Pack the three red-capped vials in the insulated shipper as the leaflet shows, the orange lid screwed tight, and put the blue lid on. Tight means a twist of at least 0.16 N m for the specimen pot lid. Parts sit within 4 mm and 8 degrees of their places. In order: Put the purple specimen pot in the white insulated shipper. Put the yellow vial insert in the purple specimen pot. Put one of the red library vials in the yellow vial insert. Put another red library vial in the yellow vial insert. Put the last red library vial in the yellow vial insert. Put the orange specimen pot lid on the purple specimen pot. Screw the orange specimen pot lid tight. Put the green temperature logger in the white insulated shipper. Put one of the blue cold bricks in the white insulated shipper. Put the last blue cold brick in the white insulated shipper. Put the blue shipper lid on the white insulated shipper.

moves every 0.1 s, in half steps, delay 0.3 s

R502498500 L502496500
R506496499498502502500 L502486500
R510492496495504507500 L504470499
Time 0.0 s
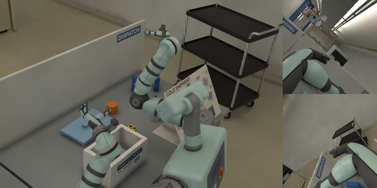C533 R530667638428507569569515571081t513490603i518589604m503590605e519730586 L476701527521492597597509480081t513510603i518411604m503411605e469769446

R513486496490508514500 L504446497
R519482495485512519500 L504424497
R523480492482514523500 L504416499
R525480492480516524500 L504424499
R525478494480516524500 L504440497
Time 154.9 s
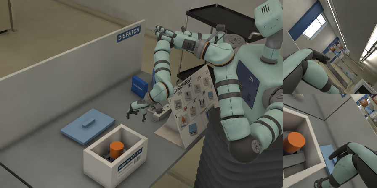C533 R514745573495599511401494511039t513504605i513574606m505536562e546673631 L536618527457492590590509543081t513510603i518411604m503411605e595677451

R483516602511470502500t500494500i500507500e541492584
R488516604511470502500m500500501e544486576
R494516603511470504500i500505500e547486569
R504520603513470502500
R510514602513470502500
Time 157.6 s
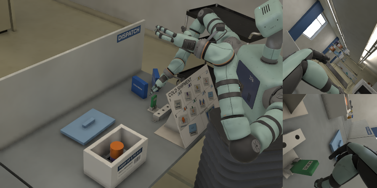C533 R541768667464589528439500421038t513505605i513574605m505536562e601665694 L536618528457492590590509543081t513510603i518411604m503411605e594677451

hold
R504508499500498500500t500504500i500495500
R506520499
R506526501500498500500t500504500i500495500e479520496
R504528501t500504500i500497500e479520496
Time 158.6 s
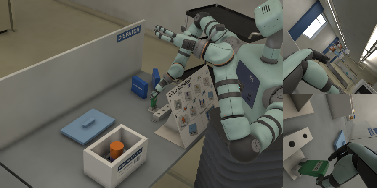C533 R541776667464589527440500420030t513509605i513568605m505536562e597670694 L536618528457492590590509543081t513510603i518411604m503411605e595677451

hold
Rt499496500i499506500
hold
Rt500501500i500500501
Rt500506500i500495500
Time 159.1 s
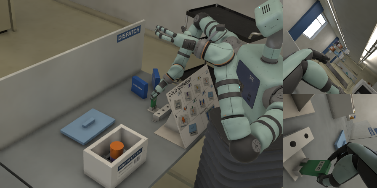C533 R541777666464589527440500420026t513513604i513566605m505536562e596671694 L536618528457492590590509543081t513510603i518411604m503411605e595677451

hold
Ri500495500
Rt500504500i500495500
Rt500501500i500499500
Rt501507499i501493499m500500499
Rt501513497i502487497m500500497
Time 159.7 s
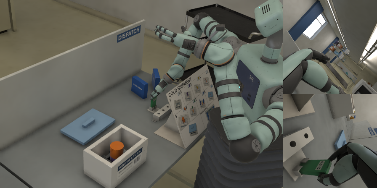C533 R541777666464589527440500420021t513516604i513563605m505536563e596671694 L536618528457492590590509543081t513510603i518411604m503411605e595677451

Rt501516496i502484496
R504488499m500500497
R504472499t501516496i502484496m500500497
R502460498
R499454496m500500497
R485450484
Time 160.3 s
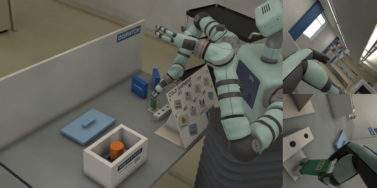C533 R542776667464589527440500420018t513518604i513561605m505536560e597671694 L536618528457492590590509543081t513510603i518411604m503411605e595677451

R464450466
R444456449i501484496m500500498
R432462437
R427466431
R427470430m500501498
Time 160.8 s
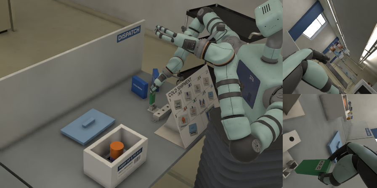C533 R537764663464589527440500420018t513518604i514561605m505536556e599664694 L536617528457492590590509543081t513510603i518411604m503411605e595677451

R432470427
R440470421e425492454
R446470414e429488452
R450468411e434490449
R456468408e435492442
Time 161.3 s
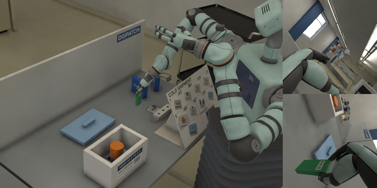C533 R517756644464589527440500420019t513518604i513561605m505537553e584664687 L536618528457492590590509543081t513510603i518411604m503411605e595677451

R459470406e438490438
R465470405500500502500e442490433
R469472404
R473470401
R475470401
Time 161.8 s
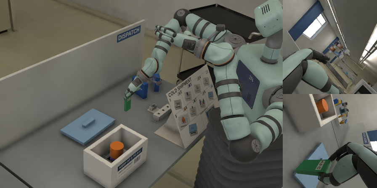C533 R504749619464589527440500420019t513518604i513561605m505537553e565661671 L536617527457492590590509543081t513510603i518411604m503411605e595677451

R475470403
R477472403e467484414
R477474404
R478478408
R479482414
